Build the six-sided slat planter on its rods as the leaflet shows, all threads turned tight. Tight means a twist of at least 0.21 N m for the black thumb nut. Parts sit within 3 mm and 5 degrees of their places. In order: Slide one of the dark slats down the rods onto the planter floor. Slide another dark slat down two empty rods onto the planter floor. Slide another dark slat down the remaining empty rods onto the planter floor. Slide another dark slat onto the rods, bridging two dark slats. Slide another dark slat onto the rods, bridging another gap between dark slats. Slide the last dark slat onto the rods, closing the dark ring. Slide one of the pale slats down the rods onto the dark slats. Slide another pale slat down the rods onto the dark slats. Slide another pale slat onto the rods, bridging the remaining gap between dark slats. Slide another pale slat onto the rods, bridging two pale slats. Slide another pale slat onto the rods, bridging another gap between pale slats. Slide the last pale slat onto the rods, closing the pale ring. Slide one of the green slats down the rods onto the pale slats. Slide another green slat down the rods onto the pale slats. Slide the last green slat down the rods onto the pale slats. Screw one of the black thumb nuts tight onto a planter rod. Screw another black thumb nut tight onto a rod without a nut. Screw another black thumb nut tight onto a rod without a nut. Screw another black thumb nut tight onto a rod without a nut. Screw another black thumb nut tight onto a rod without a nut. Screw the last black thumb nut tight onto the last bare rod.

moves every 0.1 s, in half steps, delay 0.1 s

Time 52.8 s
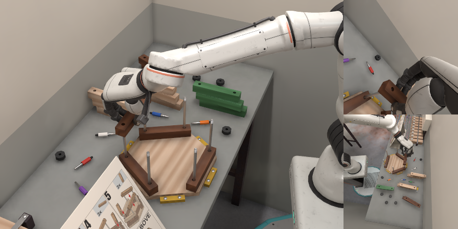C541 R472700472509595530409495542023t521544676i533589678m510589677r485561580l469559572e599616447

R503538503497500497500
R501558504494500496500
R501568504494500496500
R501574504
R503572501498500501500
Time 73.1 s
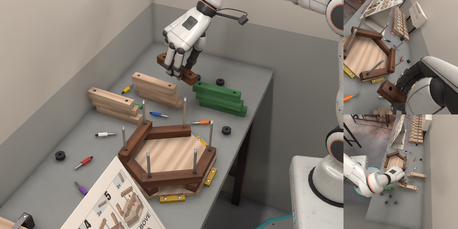C541 R512697522488599511425498434023t522544676i533589678m509588678r486561580l469560572e606617467

R539460373498506501500
R537466374498506501500
R537478374496508501500
R536494378496508501500
R529510400496506499500
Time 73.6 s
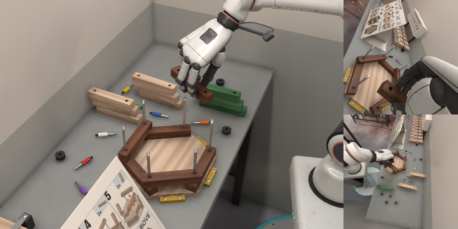C541 R522689488487598512420496440023t522544676i533589678m509588678r485561579l469560572e630613442

R517526441497504499500
R507528474
R502516493
Rt503536486
hold
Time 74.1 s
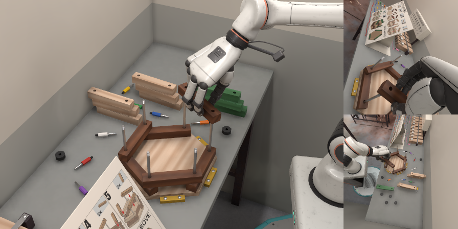C541 R525694477487599511418496442023t522544676i533589678m509588678r485561579l469560572e641615435

hold
hold
hold
R499500503
hold
hold
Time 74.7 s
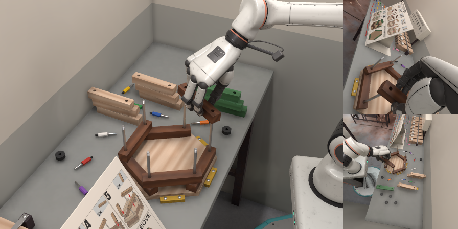C541 R525694477487599511418496442023t522544676i533589678m509588678r485561579l469560572e641615436

R501498502
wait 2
R503502501499498503500
R504504501497496503500
R504508501499496503500
R503510501
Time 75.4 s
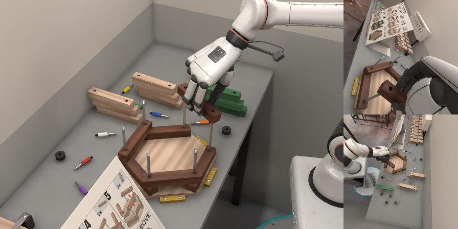C541 R525694477486598510419494441023t522544676i533589678m509588678r485561579l469560572e640615435

R502512499
R502510499
R502510499
R501510502t502536486
R501512502
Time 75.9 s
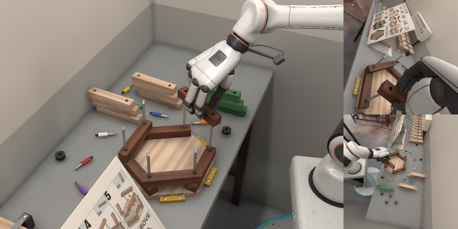C541 R526698477485598510420494440023t522544676i533589678m509588678r485561579l469560572e640615436

R500512500
R502510499
R502506499
hold
hold
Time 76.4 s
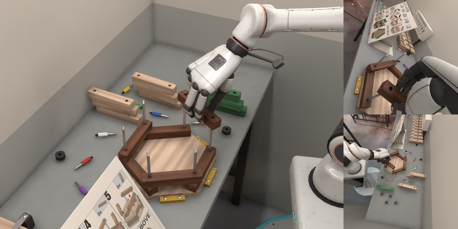C541 R526700477485598510420494441023t521544676i533589678m509589678r485561579l469560572e639615436

R501498502
hold
hold
R500518500499500498500
R498538501501500496500
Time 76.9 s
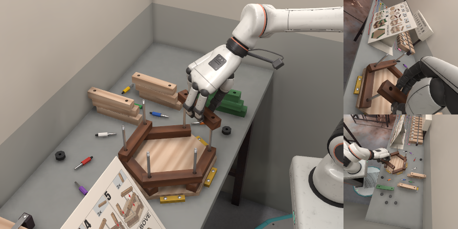C541 R526701477485598510420494441023t521544676i533589678m509589678r485561579l469560572e639615436

R498560501500500494500
R498568501500500494500
R498574501501500496500
R500572500
R500560500
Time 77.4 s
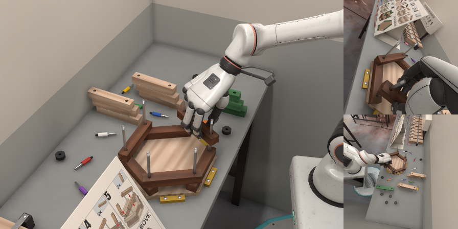C541 R525718477491599510419499441023t521544676i533589678m509589678r485561579l469560572e633613441

R502548499
R500524500
hold
hold
hold
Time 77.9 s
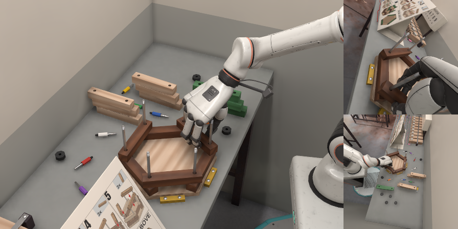C541 R525727477491599510419498441023t521544676i533589678m509589678r485561579l469560572e628613444

R502500499t501527491i499486496m499485494
Rt500509498i500495499m500495498
Rt500499500i500501500m500501500
R500498500t500499500i499502500m500501500
R500496500t500499500i499502500m500502500
R500490500t500499500i500502500m500502500
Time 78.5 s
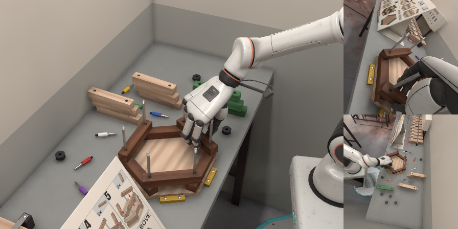C541 R525727477490599510419498441028t521541676i533591678m509591678r485561579l469560572e629613444

R501478502t500495500i500505500m500506500r500499502l500499502
R499462504500498500500t500491500i500508500m500508500r500500505
R495430515499494498500t500493500i500506500r500499506l501497507
R487406528497486497500r501495506l502496506
R473398555493478494500r501496506l501498507
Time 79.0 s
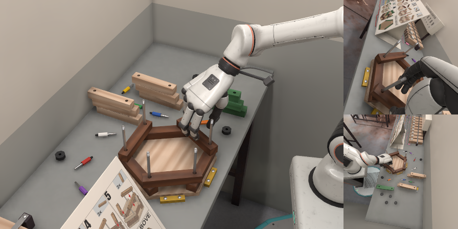C541 R524715479490599509422498438044t521533676i533599678m509599678r485560585l469557577e631613442

R462410578492472490500r500500505l501499505
R455428593494470489500r500501505l500501504
R452446596494470489500r500500503l501500503
R452462596495474491500r500499502
R451476599497478492500r500500501
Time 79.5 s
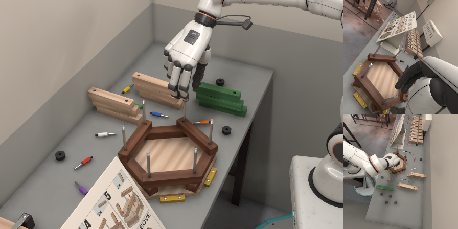C541 R514694500495600502440499420045t521533676i533599678m509599678r486557593l470556584e611614458

R450488601497480492500
R452502601498486494500r500500501
R452514603499492498500
R454530596
R455546593502500499500
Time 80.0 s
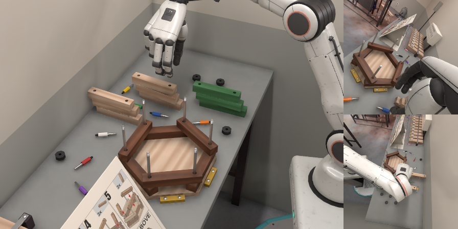C541 R501693527500600499452499413045t521533676i533599678m509599678r486557594l470555585e587629484

R462566578
R470586564
R482580538
R492562518
R498534505
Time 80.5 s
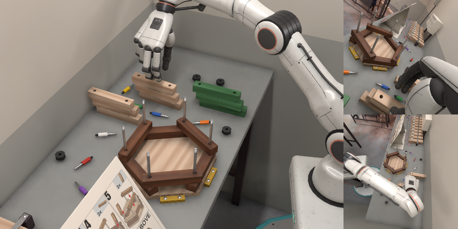C541 R493711543501600499451499413045t521533676i533599678m509599678r486557594l470555585e574650500

hold
hold
R501498497
hold
hold
hold
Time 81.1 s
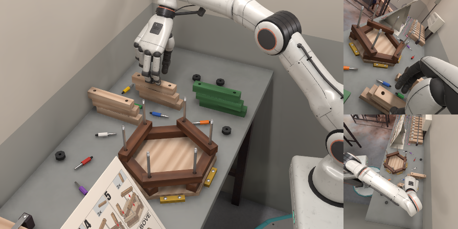C541 R493714544500600499451500413045t521533676i533599678m509599678r486557594l470555585e574650500

R503498497
hold
hold
hold
R501518497t500504500i501496500m500495499
R503536497t500505500i501495500m500494499
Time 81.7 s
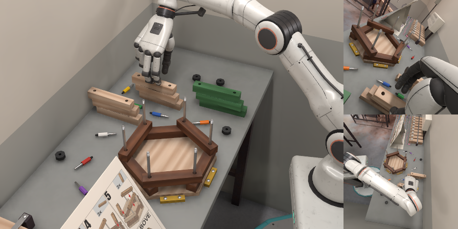C541 R493714544500600500451500413045t521533676i533599678m509599678r486557594l470555585e574650500

R503542497i500495500m500494500
R501530497t500504500i500495500m500495500
R502518499t500504500i500495500m500495500
R501508497i500495500m500495500
Rt500504500i500494500m500495500
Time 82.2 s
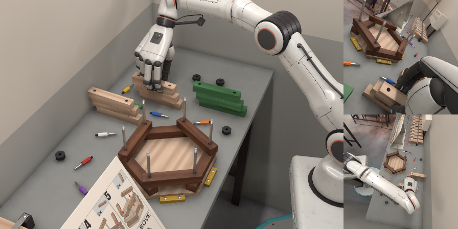C541 R493723543500600499451500413031t521539676i534591678m509591678r486557594l470555585e574650500

Rt500499500i500494500m500501500
R502498499t501507499i499497499m500497499r500500499
Rt502523493i498491496m499490495r500501496l500501497
Rt504537487i497485494m499483493r500500496l501500496
Rt504539485i497482493m499482492r500500496l501501496
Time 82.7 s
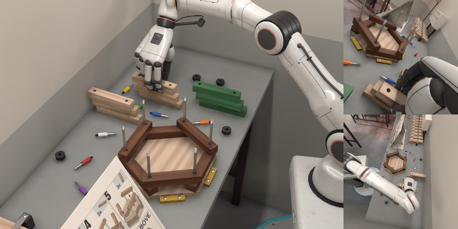C541 R493724544500600500451500413025t521541677i534588678m509588678r486557592l470556584e574650500

R501494497t504538486i497480493r499500496l501501496
R501478497m499481492r499500496
R502458493r500501496l500501497
R500436470r500501496l500501497
R494420443
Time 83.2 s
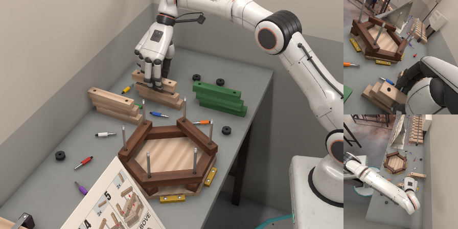C541 R493720543500600499451500413023t521543676i534587678m509587678r486557586l470557578e574649500

R491418416i497481493m499482492r500501496l500501497
R490426397
R488436387l500501497
R488444385r499502498
R488450381498502501500
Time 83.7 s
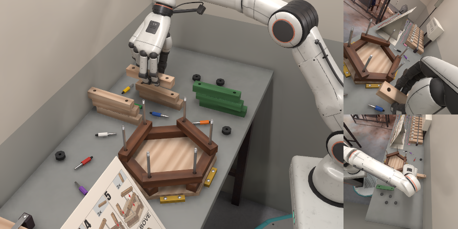C541 R490701521500600500451500413023t521543676i534587678m509588678r486559581l469559574e580634485

R488456379498506501500
R488460379499512503500
R489464376497518503500
R489470378497522503500
R487476377498524505500
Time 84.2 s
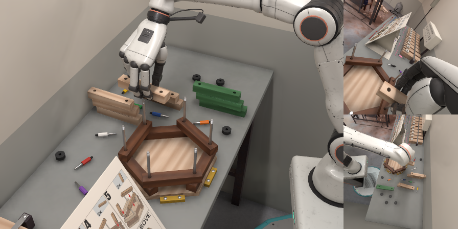C541 R487691492500600500446500416023t521543676i534587678m509588678r486560580l469559572e589622467

R486482375498528505500
R489490376498530505500
R490506385498530507500
R489522395498530507500
R494532432498522505500
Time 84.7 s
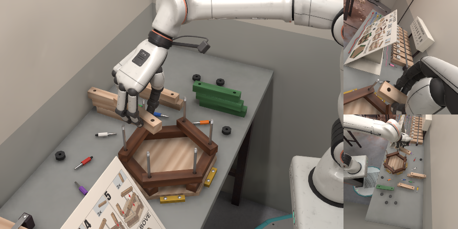C541 R482687456497600500425498434023t521543676i534587678m509588678r486560580l469559572e604615453

R499532468498510505500
R500520494
R500508500499502503500
hold
hold
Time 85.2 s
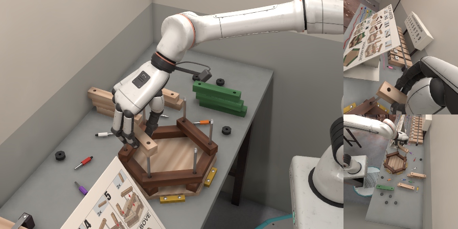C541 R481694446495600500418496443023t521543676i534587678m509588678r486560580l469559572e608614450

hold
hold
R503498503
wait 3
R501498502
R501502502501500502500
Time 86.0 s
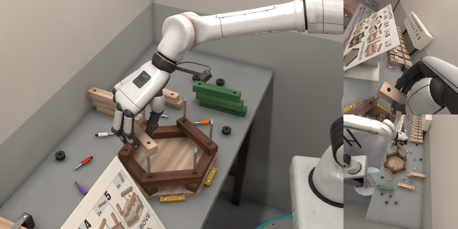C541 R481694446495600499418495443023t521543676i534587678m509588678r486560580l469559572e608614450

R503506501
R502508499503500501500
R502508499
R503510501
R503510501
